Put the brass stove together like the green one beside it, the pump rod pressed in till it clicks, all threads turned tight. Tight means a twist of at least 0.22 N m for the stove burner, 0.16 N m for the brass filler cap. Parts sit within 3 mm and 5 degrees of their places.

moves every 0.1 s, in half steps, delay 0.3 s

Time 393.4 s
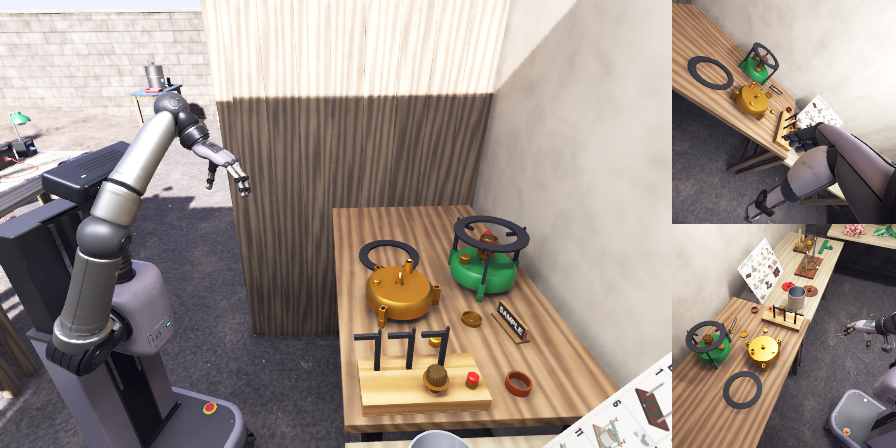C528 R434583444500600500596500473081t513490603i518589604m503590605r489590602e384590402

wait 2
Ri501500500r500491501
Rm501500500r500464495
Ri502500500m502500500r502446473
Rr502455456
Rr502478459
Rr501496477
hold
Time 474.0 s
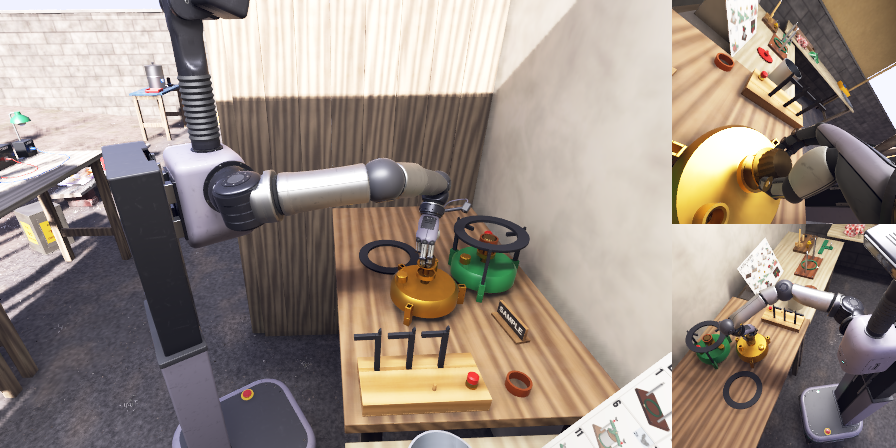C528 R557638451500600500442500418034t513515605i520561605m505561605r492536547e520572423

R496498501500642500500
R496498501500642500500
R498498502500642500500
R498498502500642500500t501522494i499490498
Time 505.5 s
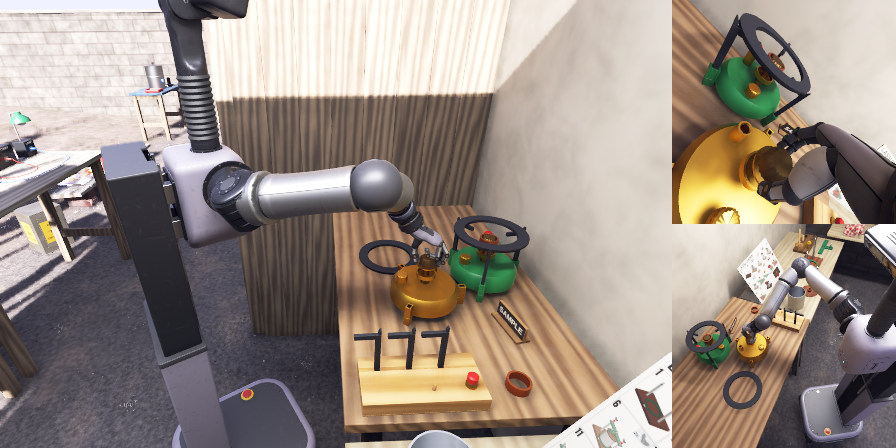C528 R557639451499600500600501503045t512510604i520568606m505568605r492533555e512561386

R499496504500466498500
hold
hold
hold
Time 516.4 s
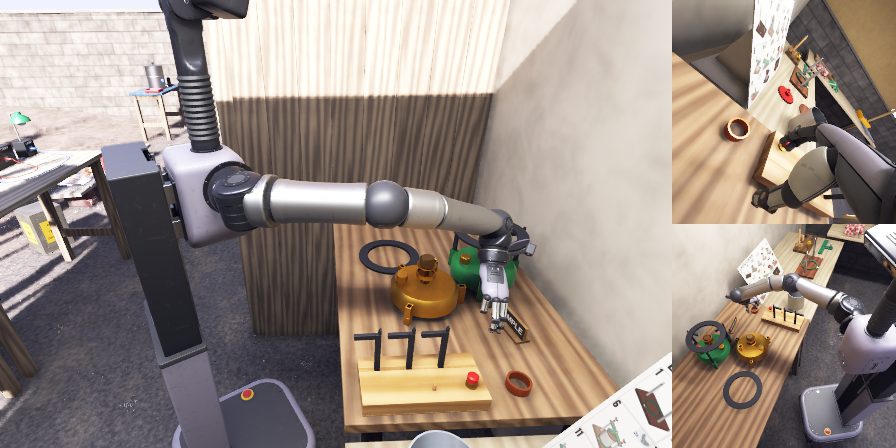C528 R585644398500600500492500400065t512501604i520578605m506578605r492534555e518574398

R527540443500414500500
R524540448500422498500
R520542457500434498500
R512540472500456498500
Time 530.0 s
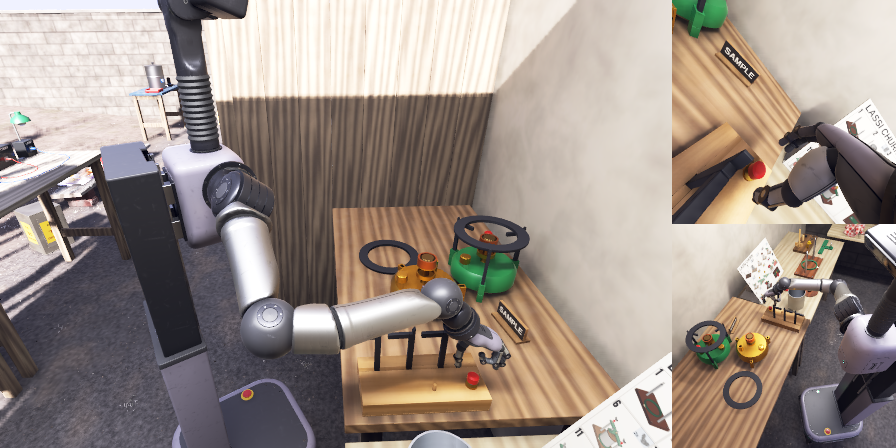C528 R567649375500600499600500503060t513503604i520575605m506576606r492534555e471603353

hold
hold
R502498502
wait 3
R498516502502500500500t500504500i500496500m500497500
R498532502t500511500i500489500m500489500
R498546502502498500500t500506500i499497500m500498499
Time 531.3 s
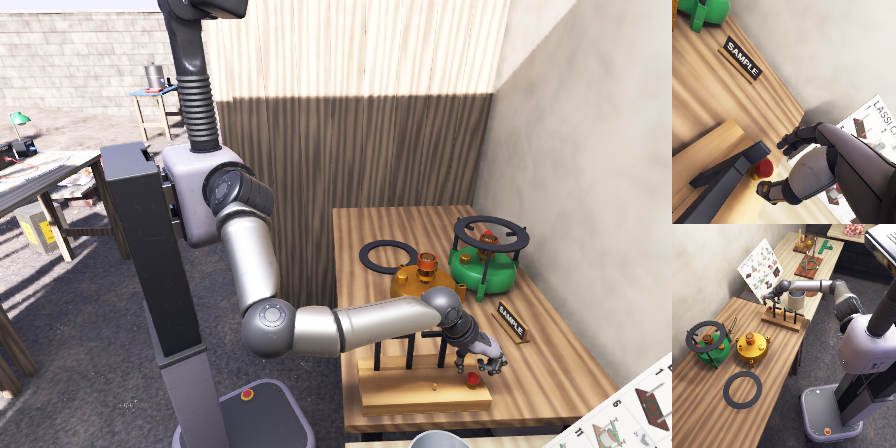C528 R567656375499600500600501503048t513510604i520569605m506571605r492534555e472603353

Rt500505500i500497500m500497500
Rt500513498i499493499m499493498r500500498
Rt500503500i500498500m500498500r500499500
Rt500497500i500502500m500501500r500500501
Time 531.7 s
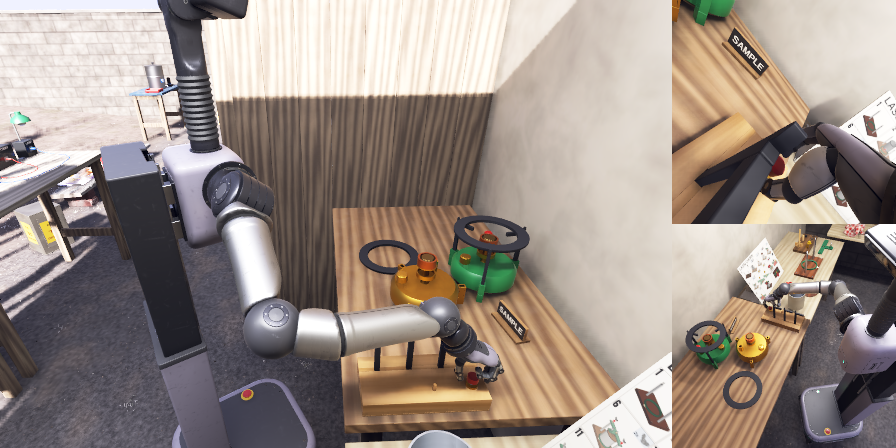C528 R567659375500600501600500503038t513514605i520564605m506565605r492534555e472604354

hold
R500486502e498506502
R500460502
R500438502
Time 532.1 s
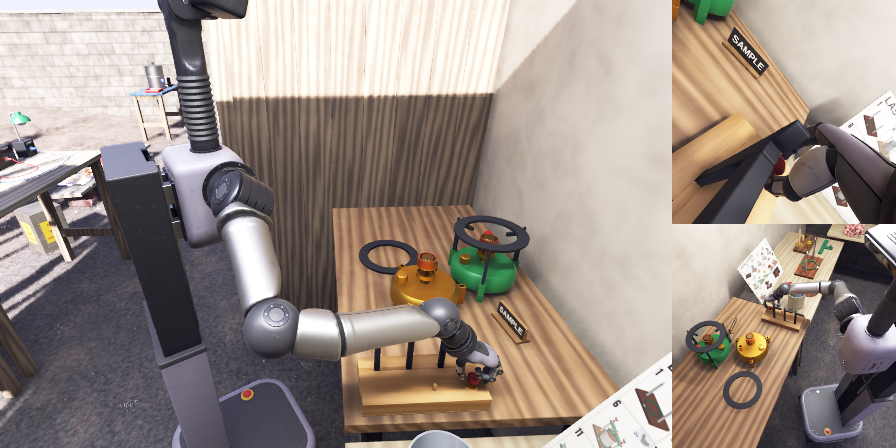C528 R567659375500600500600500503035t513516604i520563605m505563605r492534555e472604354

R498424502498502500500
R498440502
R500474502
R500502502
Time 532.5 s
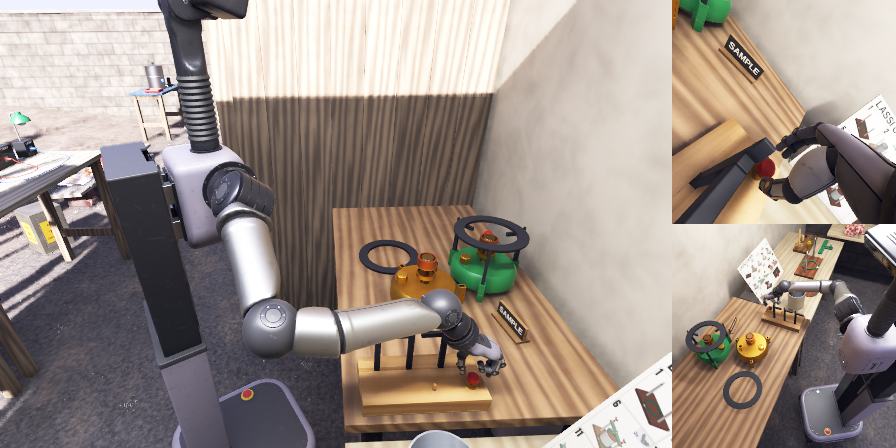C528 R567651375500600500600500503037t513514604i520564605m505564605r492534556e472603353

R500512502
R500508502
hold
hold
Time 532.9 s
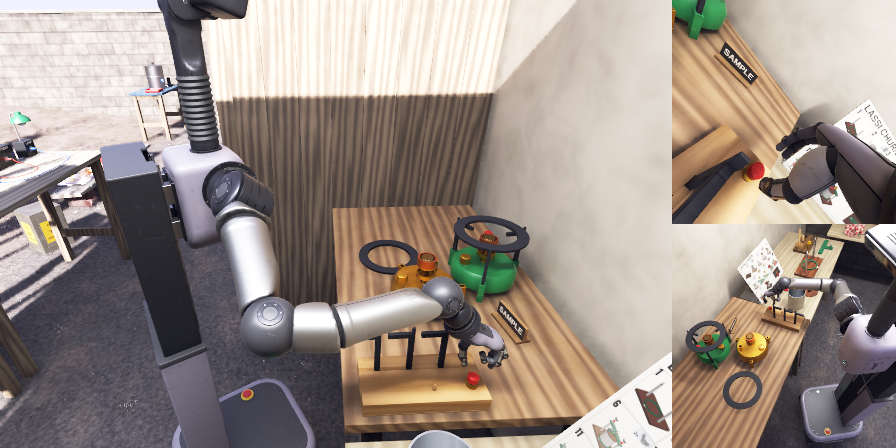C528 R567649375500600500600500503037t513514604i520564605m505564605r492534556e472602353

hold
R500514502
R500530502e499512504
R498544502500500498500
R498546502
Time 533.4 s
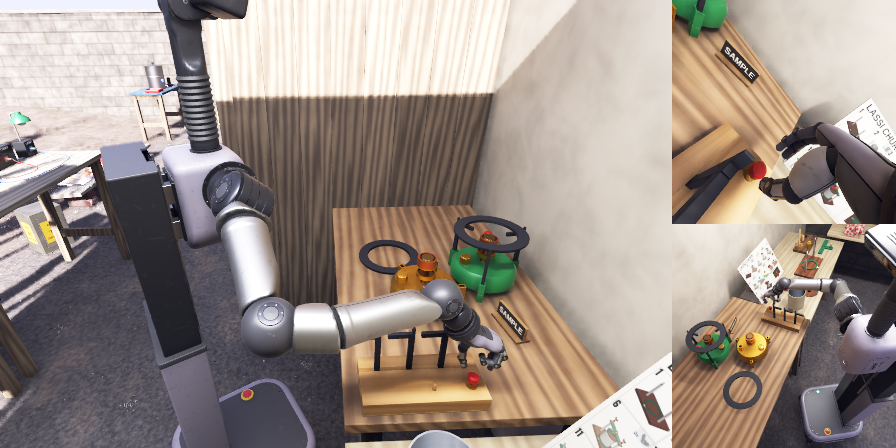C528 R567650375500600500600500503037t513514604i520564605m505564605r492534556e472602353

R498538502
R500528502
R500516502
hold
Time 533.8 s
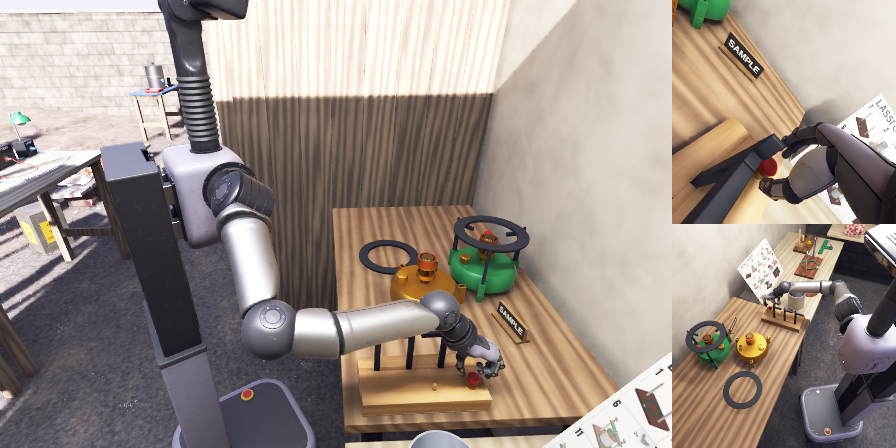C528 R567657375501600500600499503037t513514604i520564605m505564605r492534556e471604354

hold
hold
R498474502
R498448502
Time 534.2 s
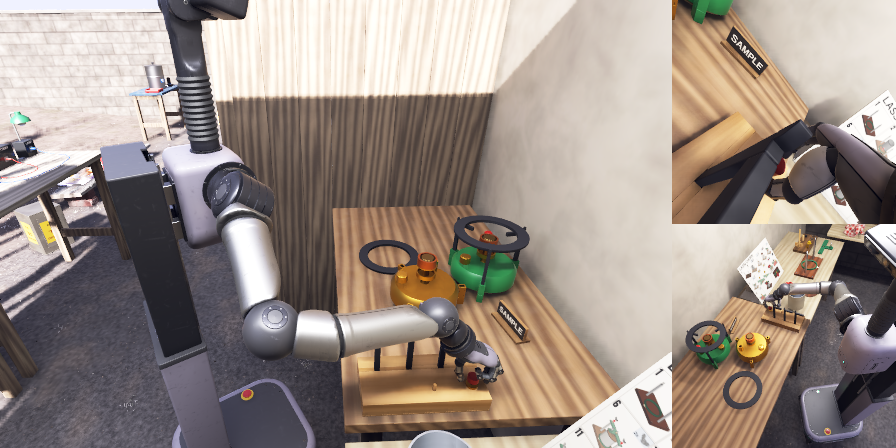C528 R567659375501600500600499503037t513514604i520564605m505564605r492534556e472604354

R498426502500498502500
R498426502
R498456502e500498500
R500492502
R500510502
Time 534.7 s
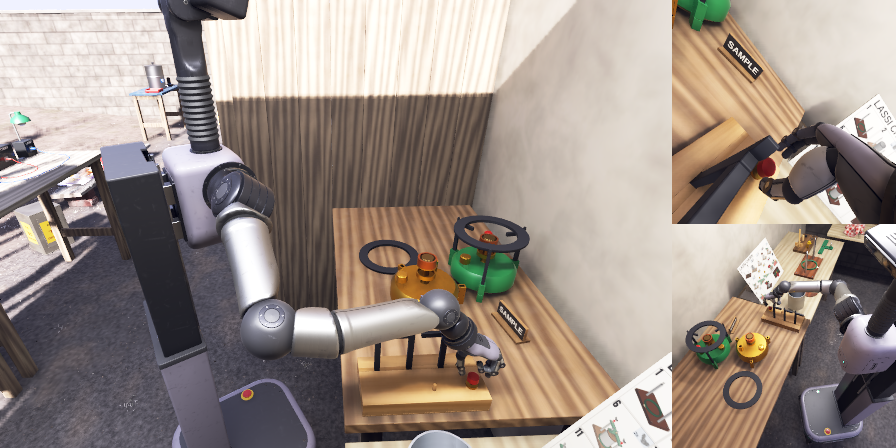C528 R566651375500600500600500503037t513514604i520564605m505564605r492534556e471602353

R500510502
hold
R500502502
R500500502
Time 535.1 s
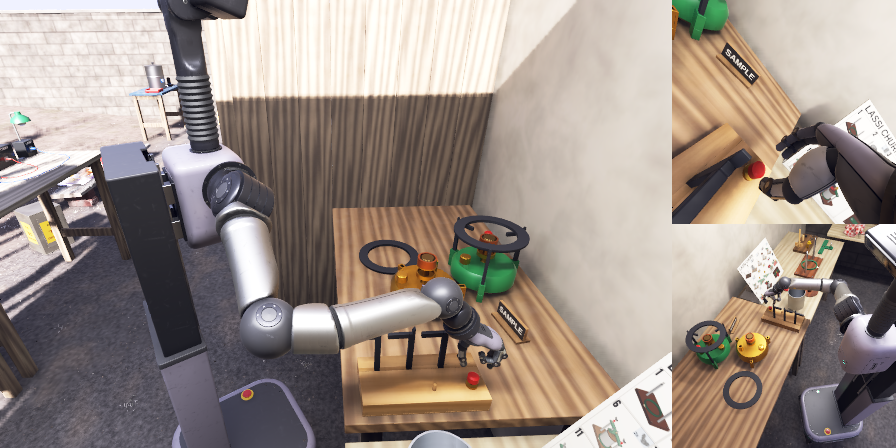C528 R566649375500600500600500504037t513514604i520564605m505564605r492534556e471603353

hold
hold
R500514502
R500532502
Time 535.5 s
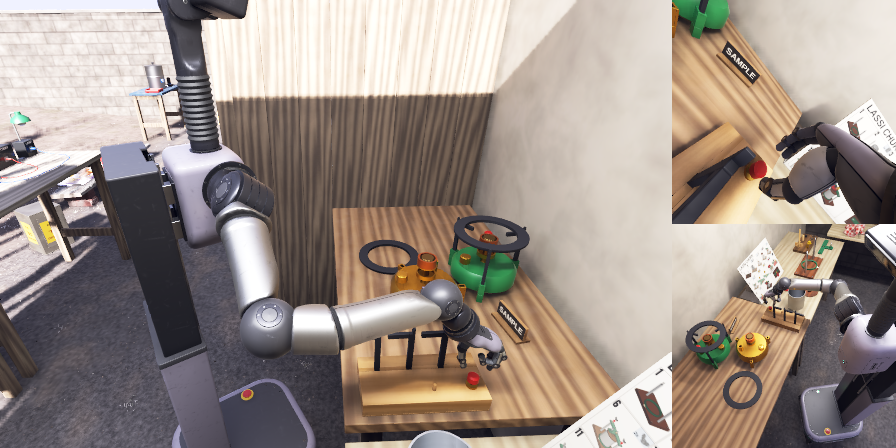C528 R566650375500600500600500503037t513514604i520564605m505564605r492534556e471603353

R500544502502502500500
R500544502
R499536504
R500528502
R500516502
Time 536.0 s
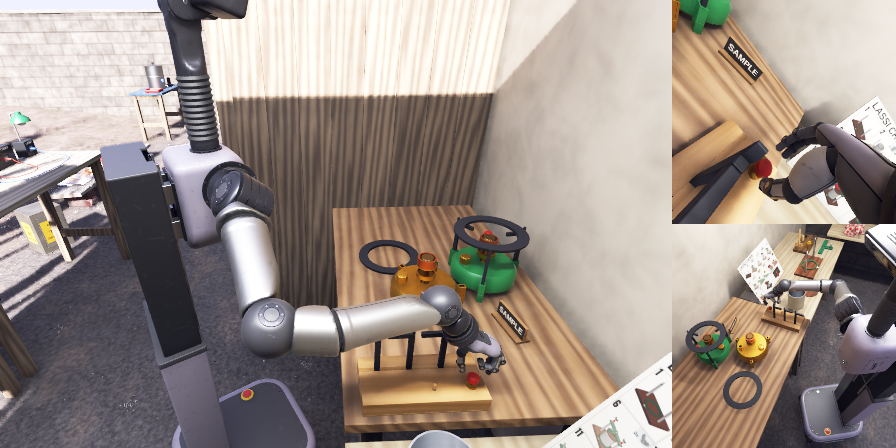C528 R566655375499600500600501503037t513514604i520564605m505564605r492534556e472603353

hold
hold
hold
Rt500504500i500496500m500496500
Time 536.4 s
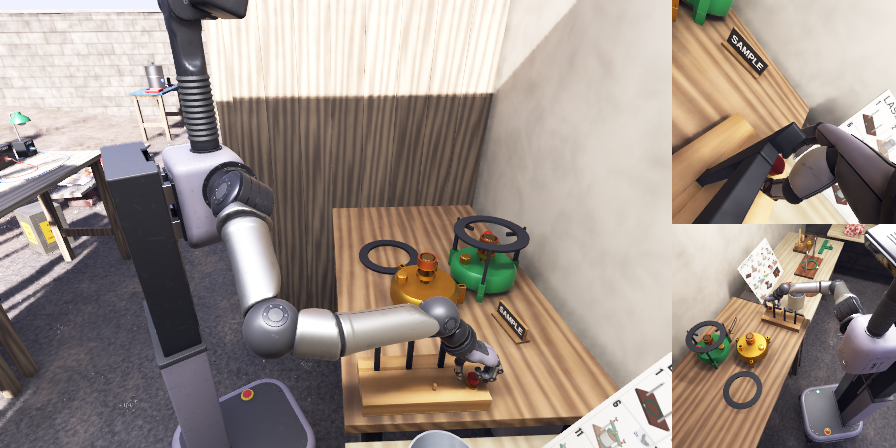C528 R566659375499600501600501503037t513514604i520564605m505564605r492534556e472604354

Rt500505500m500495500
Ri500495500
Rt500504500i500496500m500495500
Rt500504500i500496500m500495500
Ri500496500m500495500
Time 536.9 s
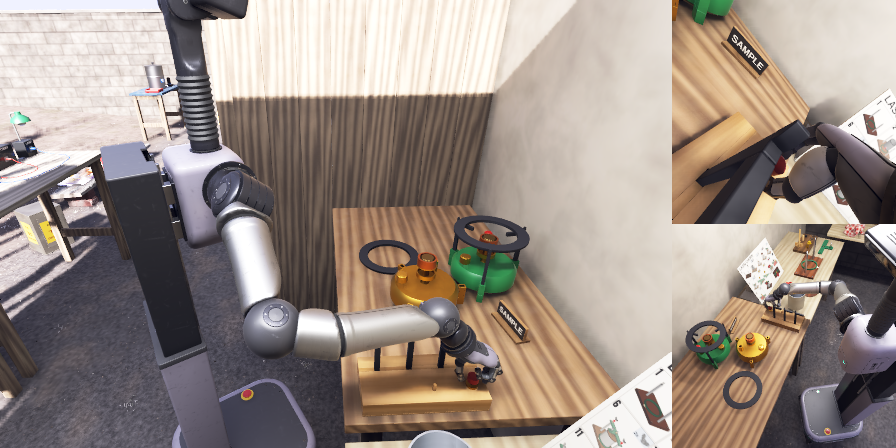C528 R567659375499600501600500503031t513518604i520561605m505560605r492534556e472604354

Rt499504500i500496500m500495500
Rt499504500i500496500m500495500
Rt500502500i500496500m500497500
Rt500499500i500496500m500501500
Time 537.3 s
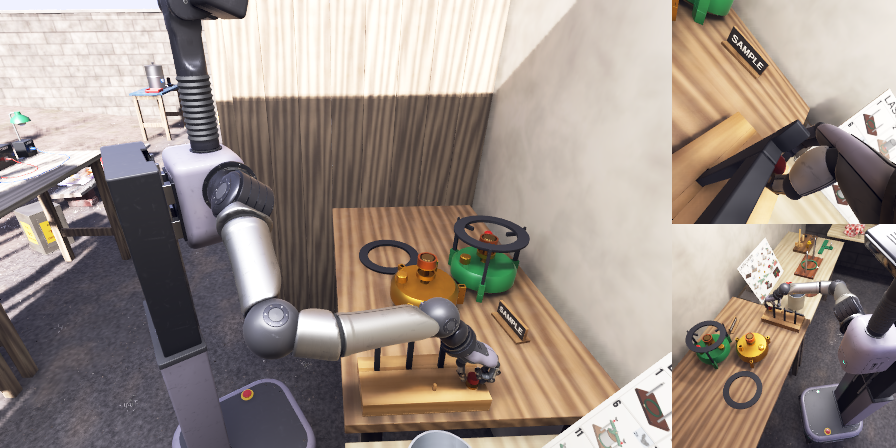C528 R567659375499600501600501503022t513522604i520556605m505555605r492534556e472604354

Ri500495500
Rt500507499i500499500m500496499
Rt501516496i499496498m500492497r500500498
Rt501515496
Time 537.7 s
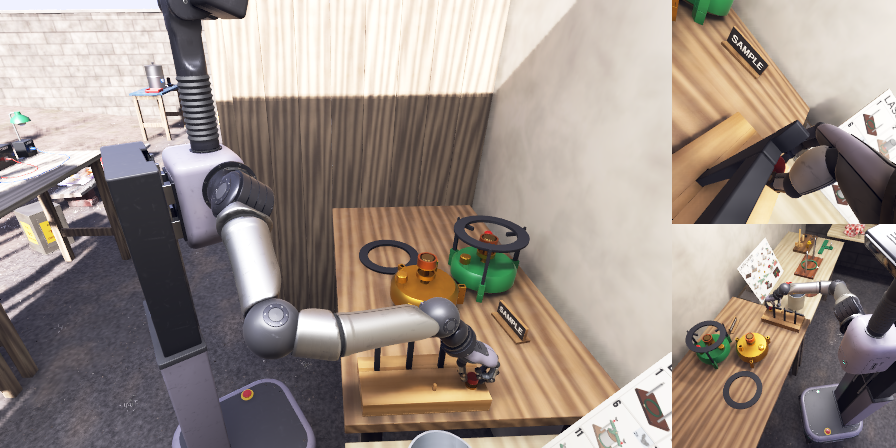C528 R567659375500600501600500503020t513521605i520553605m505554606r492534556e472604354

Rt501515496i499494498m499492497r500500497
Rt501515496
Ri499493498r500500498
Rr500500498
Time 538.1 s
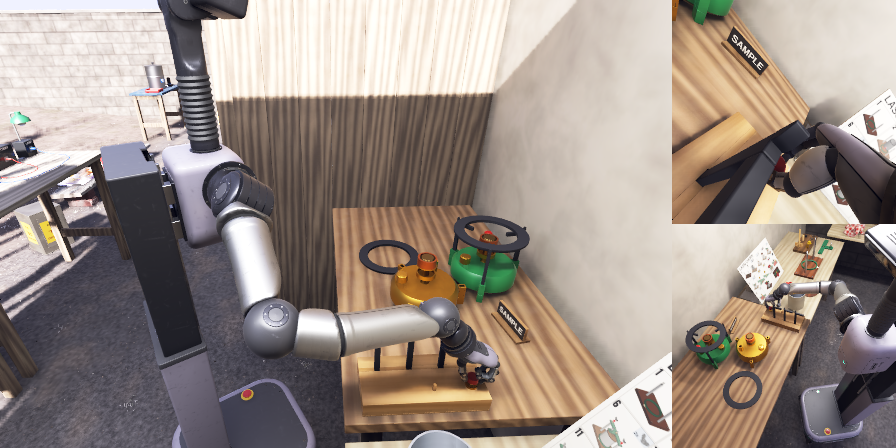C528 R566659375499600501600501503017t513524604i520553605m506553605r492534554e472604354

Rr500500498
hold
Rr500500498
R500488502
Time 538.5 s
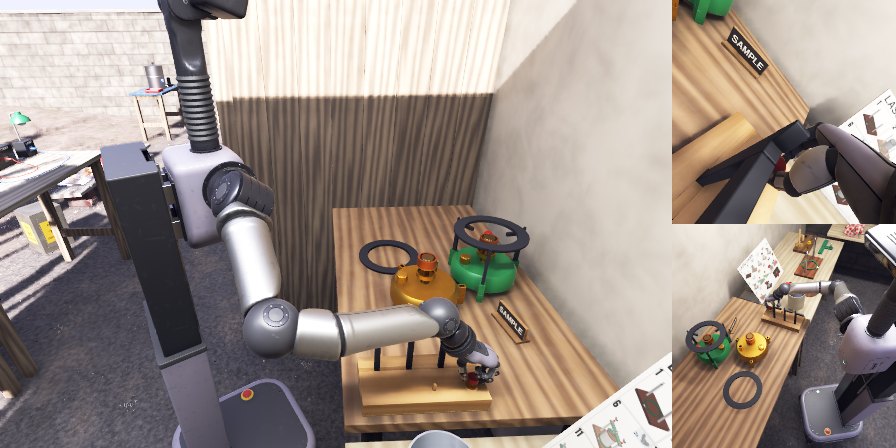C528 R566659375499600501600501503016t513524605i520552605m505553606r492534551e472604354

R500470502
R500450502r500501498e495498497
R499434504
R498418508
R498400516
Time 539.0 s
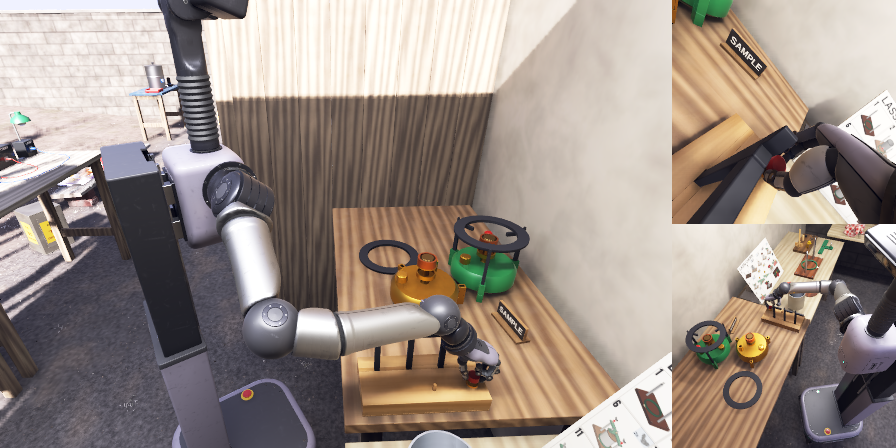C528 R567656375500600501600500503016t513524605i520552605m505553606r492534549e472603353

R498390534498502500500t500514495m500491496r500501499
R499388559498504500500
R498398584498508500500
R498410600500508500500t501515495
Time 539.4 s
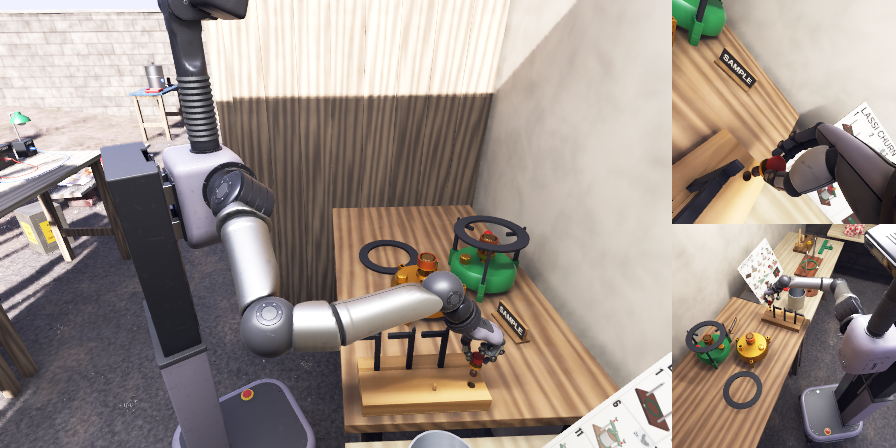C528 R566641377500600501600500502016t513524605i520552605m505553606r492535548e472601352

R499426615500510500500t501518494i499493497m500490496
R499438623500510500500t501520493i498492497m500489495
R498450629500510500500t501521493i498491497
R497460633500510500500
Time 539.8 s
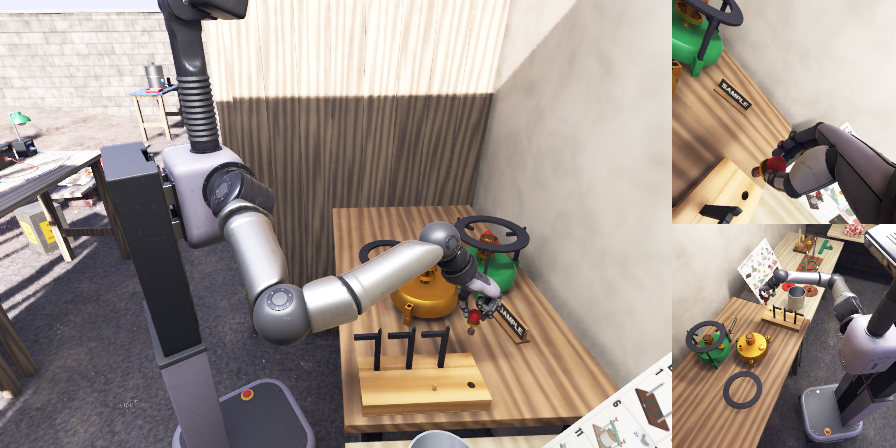C528 R566625393500600500600500498016t513524604i520552605m505553605r492536547e480593353

R496470634500510500500
R496478636500512500500
R498484637500512500500
R498492637500512498500
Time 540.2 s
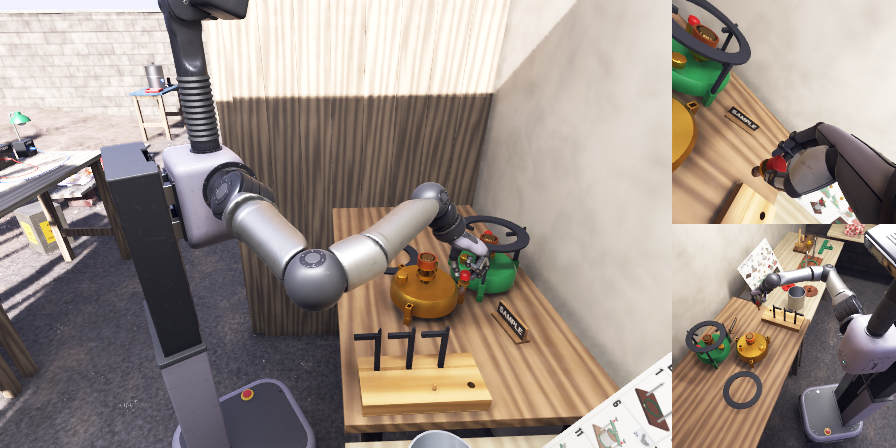C528 R566618414500600500600500492015t512524604i520552605m506553605r492536547e492578359

R497500639500510498500
R497508639500510500500
R496520634502510500500
R496532628502510500500
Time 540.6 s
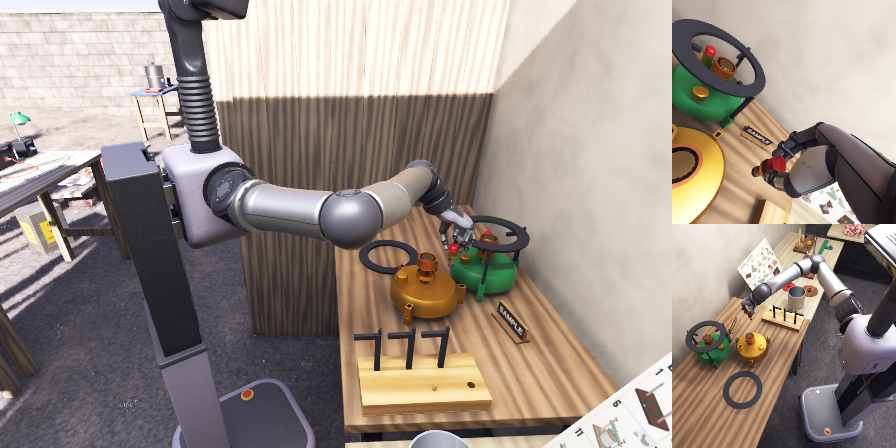C528 R566616437500600499599500485015t512524604i520552605m506553605r492536547e505561375

R496546610500508498500
R495556585500506498500
R496558554500504498500
R498550528
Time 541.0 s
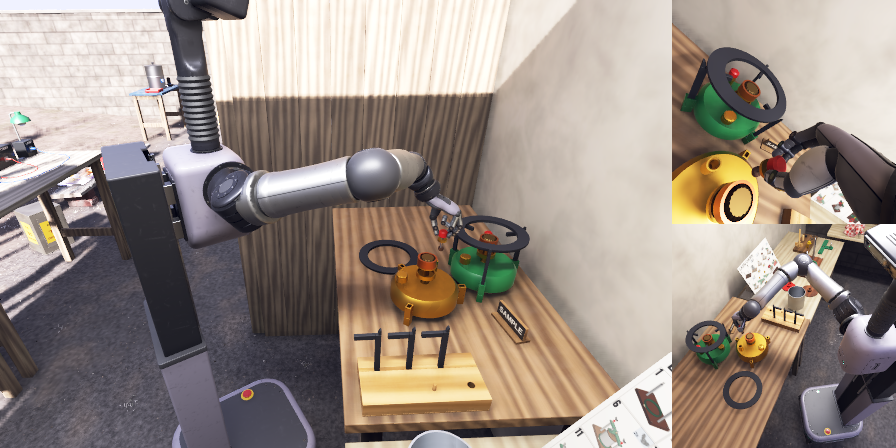C528 R566621458500600499598500479015t512524604i520552605m506553605r492536547e514555396

R498536510t501514496i499495498m499491496
R498520502500500500500
hold
hold
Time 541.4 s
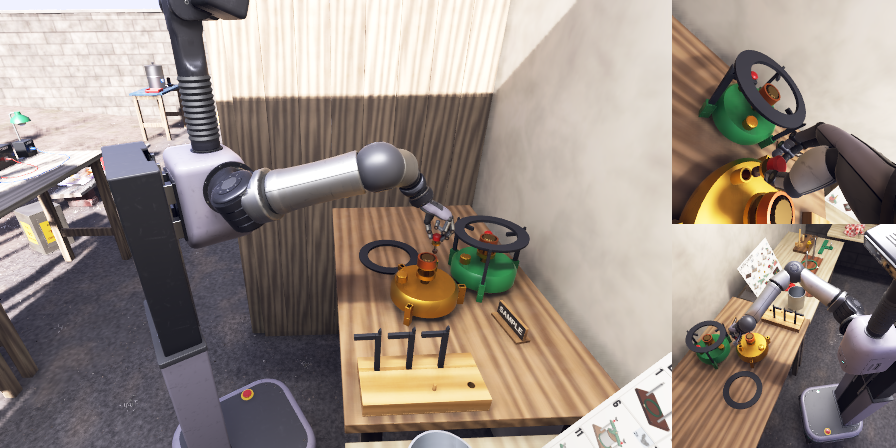C528 R566630465500600499597499477016t512524604i520552605m506553605r492536547e516558405

hold
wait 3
R496498499
hold
hold
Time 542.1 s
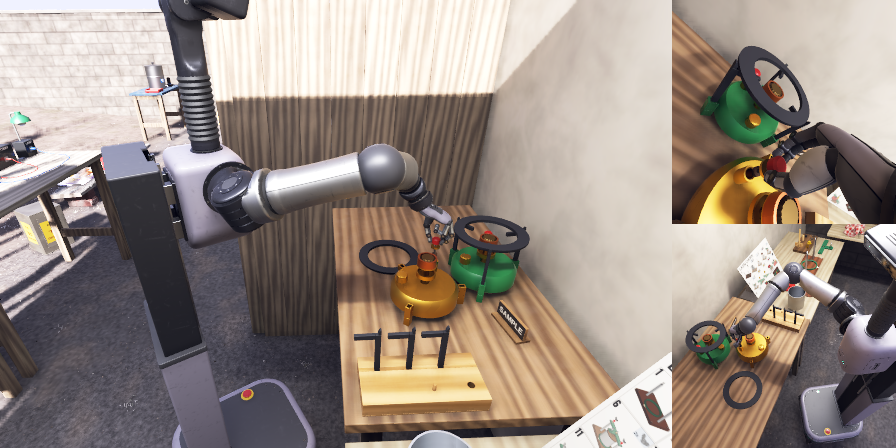C528 R566631465500600499597500477016t512524604i519552605m505553605r492536547e517558405

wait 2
R498500500500500502500
R500504500501500506500
R502508500502500509500
R502512500
R500512502
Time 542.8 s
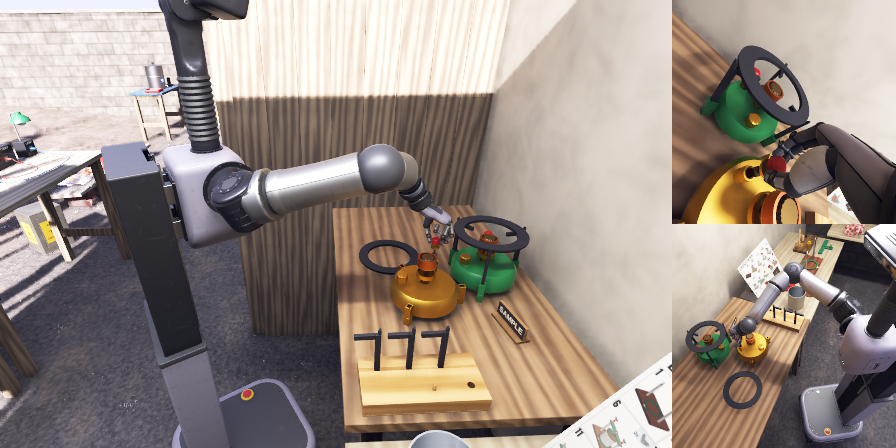C528 R566632465500600499597500477016t512524604i519552605m505553605r492536547e517558405

R498512502
R496512501
R498512502
R498512500
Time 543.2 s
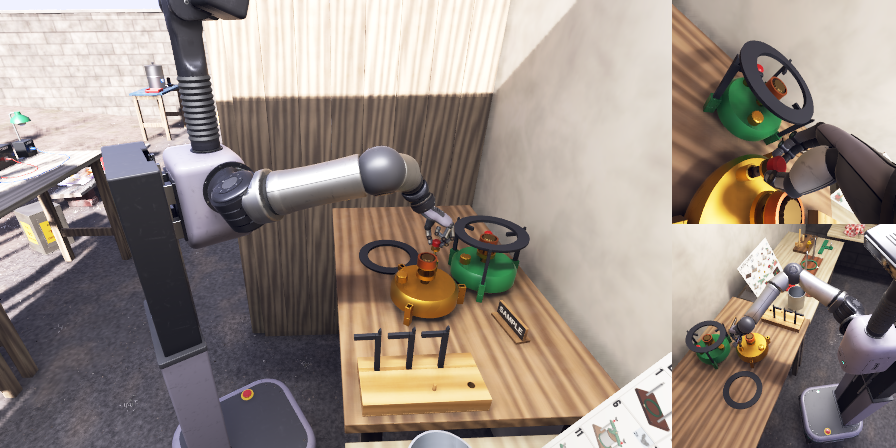C528 R566634465496600500597504477016t512524604i519552605m505553605r492536547e517559406

R498512500
R496514499
R496514501
R498512502
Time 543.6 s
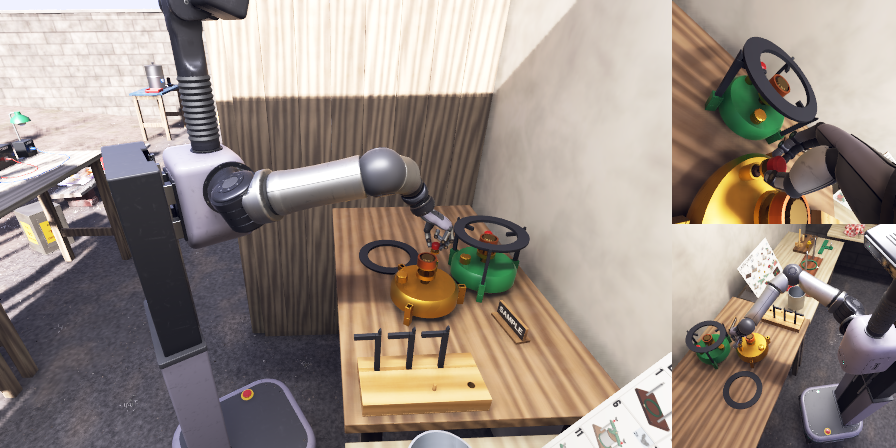C528 R566636465496600500597504477016t512524604i519552605m505553605r492536547e517560406

R498512502
R498512502
R498512502
R498512502
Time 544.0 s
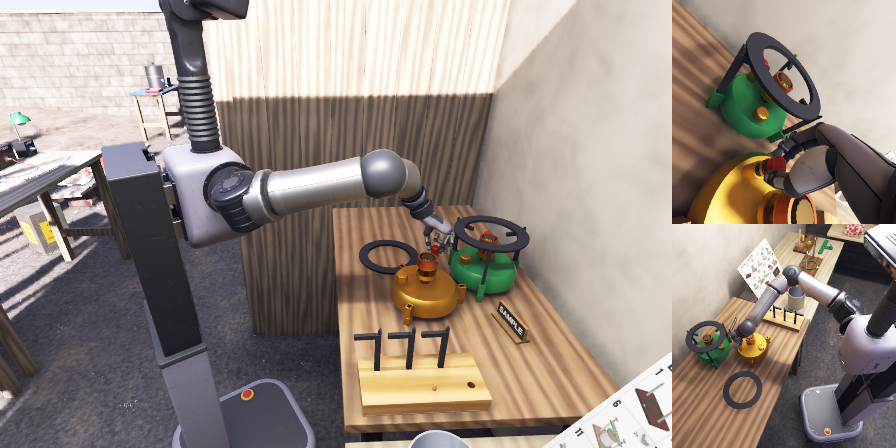C528 R566639465496600500597504477016t513524604i519552605m505553605r492536547e518561407

R496512501
R496512501
R496512501
R496510501
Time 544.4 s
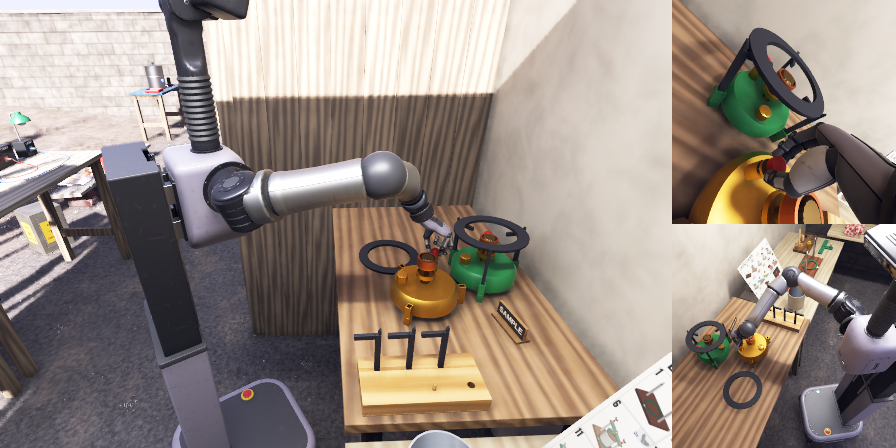C528 R566641465496600500597504477016t513524604i519552605m505553605r492536547e518562407

R498496500t500518494i499494498m500490496
R498496500
hold
hold
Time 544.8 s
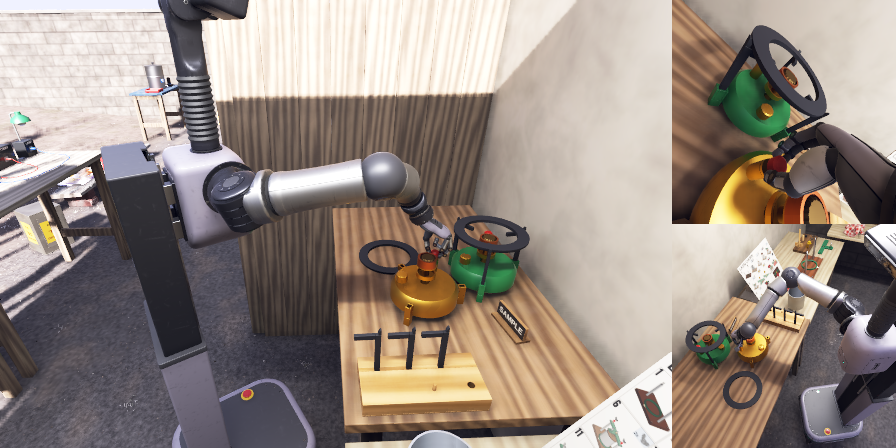C528 R566642465497600501597503477016t513524604i519552604m505553605r492536547e518563408

hold
hold
Ri499493498
R496500501t502529488i498488496m499484493r500500501
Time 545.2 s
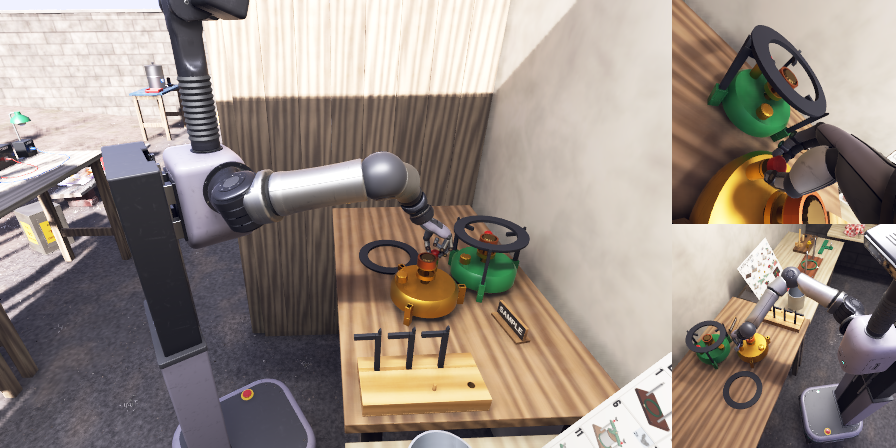C528 R566642465496600500597504477016t512524604i519552605m505553605r492536547e518562408

R496504501t504535483i498484494m499481491
R496512501t504535482m499481490
R496518499t504537480i498483493m500479489r500500499
R498524500t505541476i496481492m497477488
R498528500t506544471i495480490m496475485
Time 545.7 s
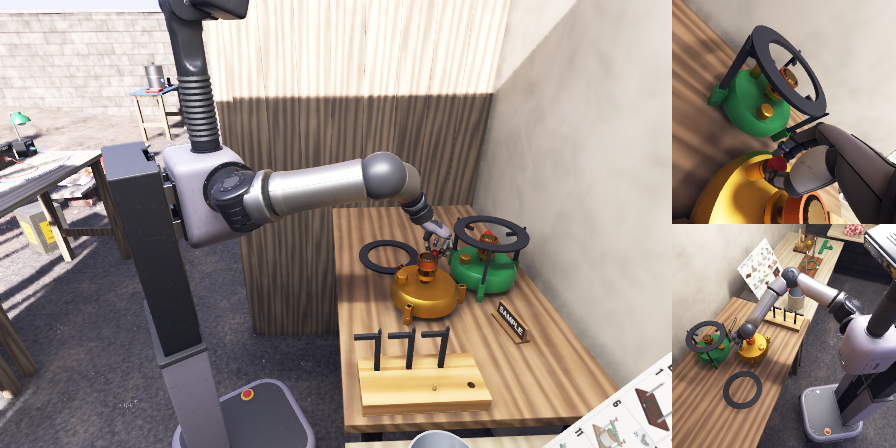C528 R566642465497600500597503477014t513525604i520550604m507553605r492536548e518562408

R498534500t508544469m498473483
Rt509544469m498474485
Ri494483491
hold
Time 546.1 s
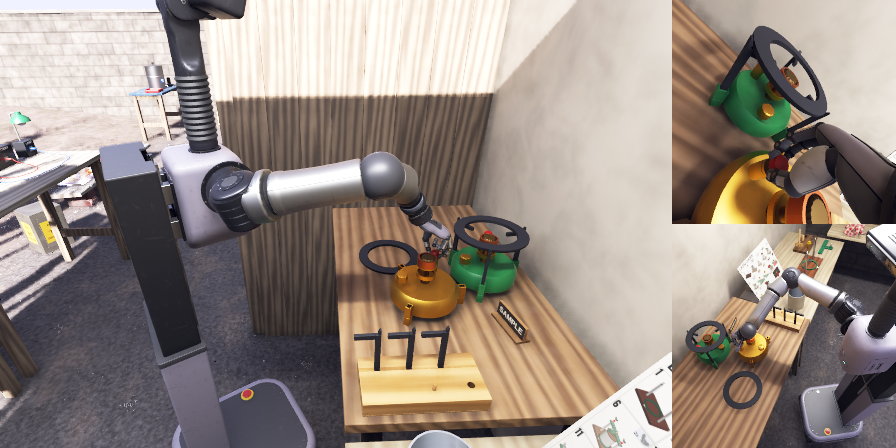C528 R566643466498600501597503477011t510527603i522546603m505554605r492536547e518563408

hold
R501520494
R501512494
R501502494
R501496494
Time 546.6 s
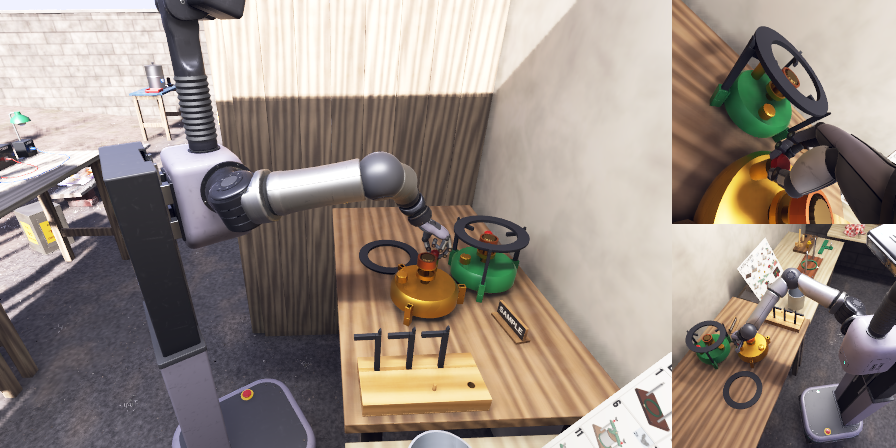C528 R566643466498600501597502477010t511528603i522546603m505555605r492536547e518563409

R501494494
hold
R499496496500502500500
hold
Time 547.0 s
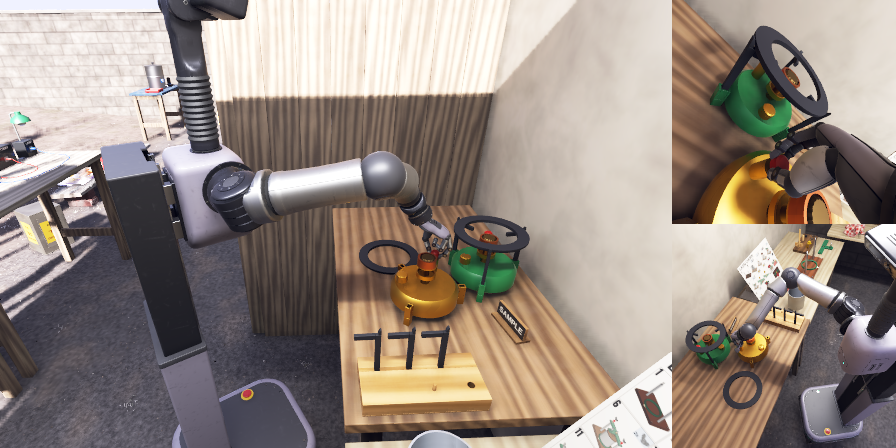C528 R566642466496600500597504478011t511528603i522547604m505555605r492536547e518563408

hold
hold
R498498500500500500500
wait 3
R498498500
hold
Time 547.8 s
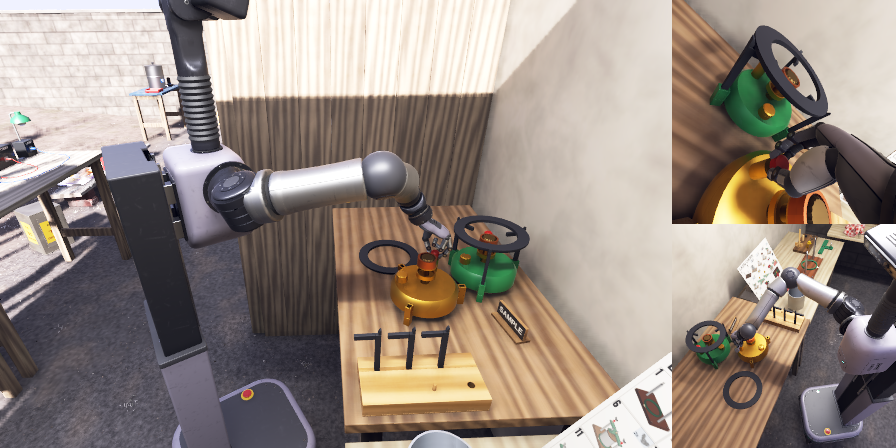C528 R566642466497600500597503477011t511528603i522547604m505555605r492536547e518562408

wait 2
R498498500500500500500t506533483i495487494m499479491
Rt501511497i498496499m500493498
Rt500499500i500501500m500501500
Rt500498500i501502500m500502500
Rt500498499i501503499m500503499
Rt501496500i500505500m500504500
Rt501491500i499511500m500508499r500499504
Rt502492501i498511501m500505500r500498505
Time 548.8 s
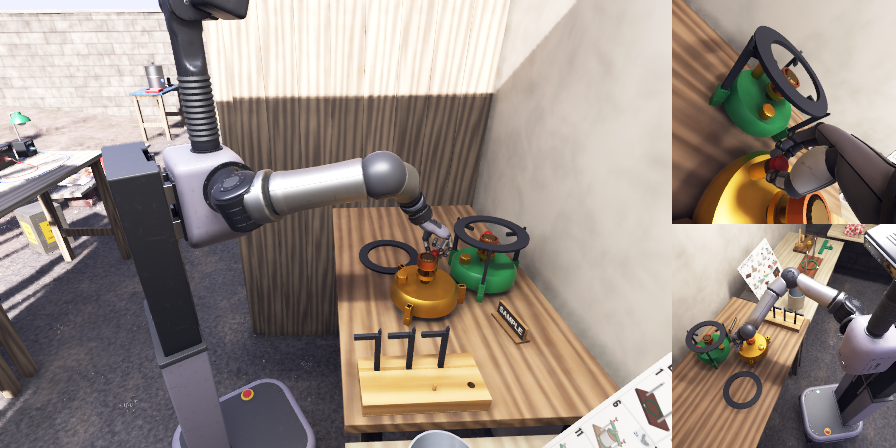C528 R566642466497600500597503477016t511525604i523550604m505558606r492536547e518562408

Rt501495501i498507501m500501500r500498506
Rt501499501i498502501m500498501r500499505
R498492502m500497500r500500504
R497468497500504500500
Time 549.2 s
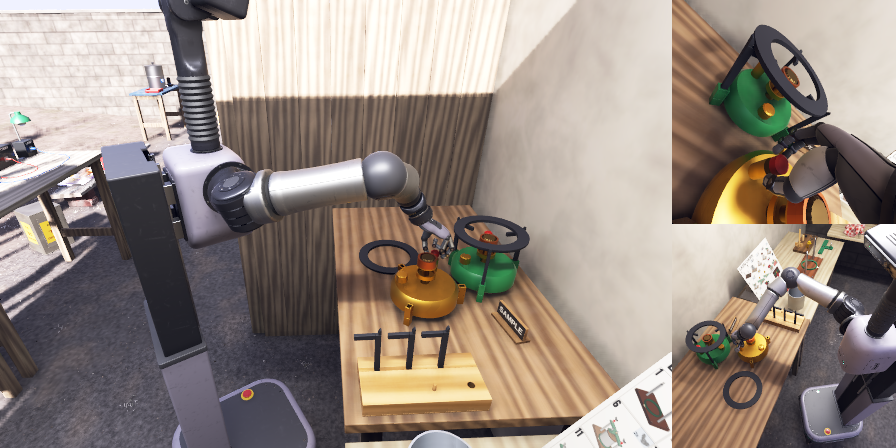C528 R566642466497600500597503477032t512517604i522560605m505564605r492535550e518562408

R494442488500512500500
R485430474500536500500
R474434461500560500500
R465448453500576500500
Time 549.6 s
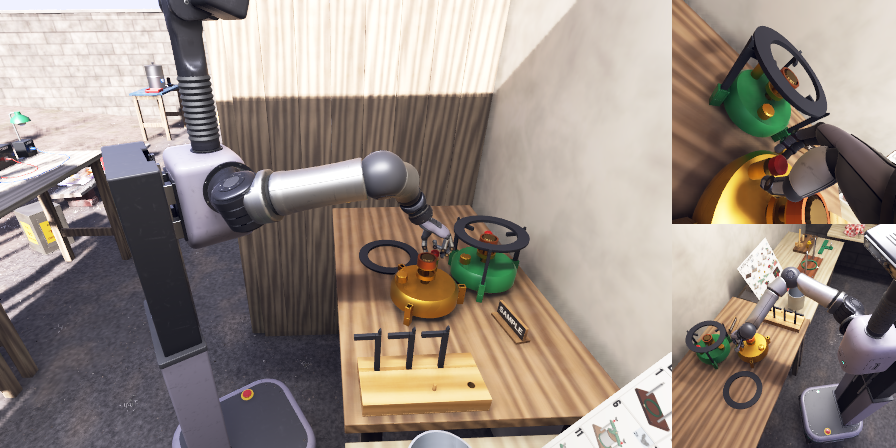C528 R566640465496600500597503476031t512517605i520561605m505561605r492534555e518560407

R462460450498584500500
R462470448498586500500
R462476448498586500500
R461480446498586500500
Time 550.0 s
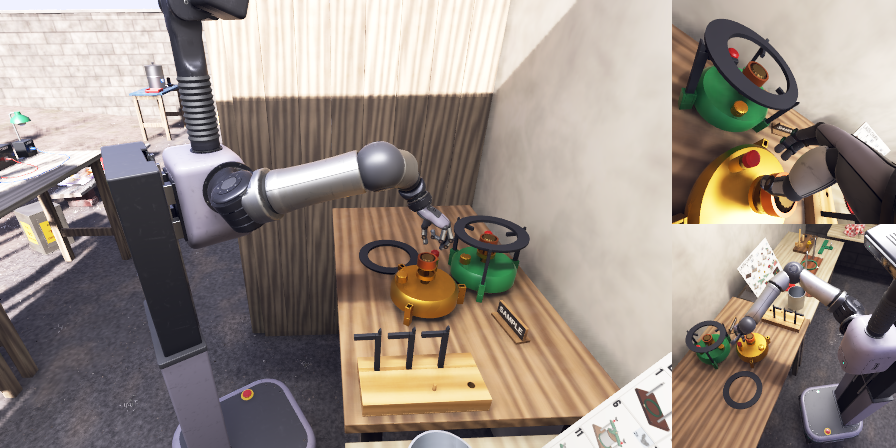C528 R562630459497600502584504446031t512517605i520561605m505561605r492534555e516556406

R461482446498586500500
R461484446498586500500
R460486448498586500500
R462486448498586500500e493490484
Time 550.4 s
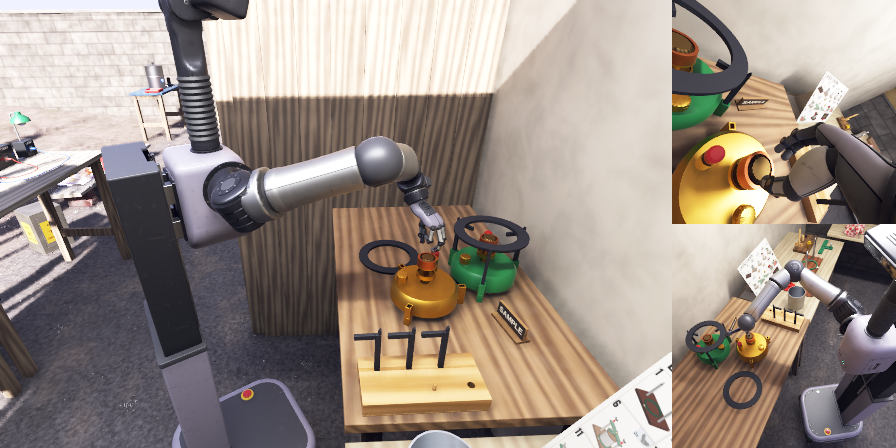C528 R556626450498600503547503412031t512517605i520561605m505561605r492534555e515555405

R462488448498586500500e489478485
R462488448498586500500e488480479
R460490448500586500500e489488469
R460490448500586500500e486488464
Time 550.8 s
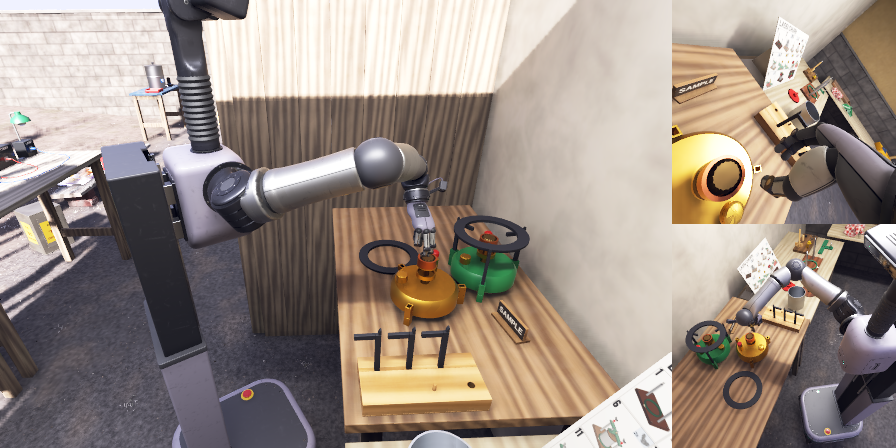C528 R550624441500600503499503400031t512517605i520561605m505561605r492534555e514553403

R462492448500586500500e483492455
R462492448498586502500
R462492448500586502500
R462494448500586502500
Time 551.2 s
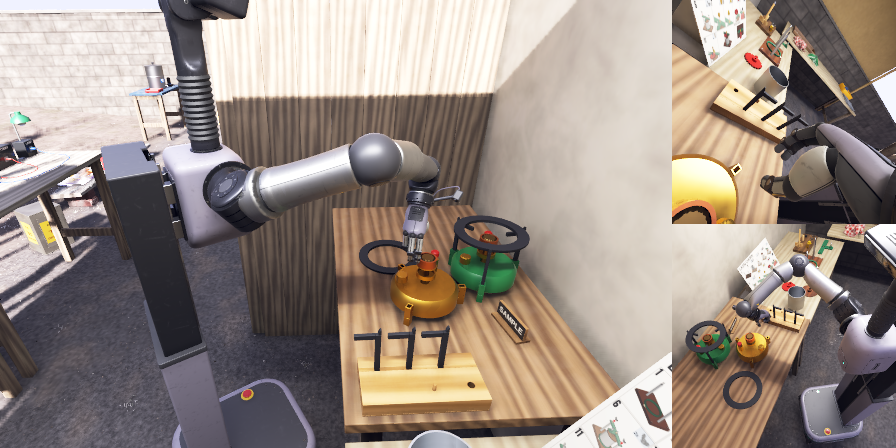C528 R544622432501600502451503413031t512517605i520561605m505561605r492534555e512551397

R460494448500586500500
R460494448498586502500
R462494448498584502500
R462496448500584502500
